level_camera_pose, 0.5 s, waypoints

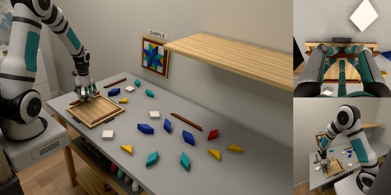R -318 671 1067, 0 100 0, 99 0 -10, 31, tips 0 -26 146, 24 -8 146, 13 21 146, -12 17 145, -24 -6 146. Base. Camera 722, 2 52 85, 100 -4 0
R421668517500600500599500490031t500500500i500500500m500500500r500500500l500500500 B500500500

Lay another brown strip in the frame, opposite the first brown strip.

R420670516500600500599500489016t500504499i497504498m501495499r500501500l503498499
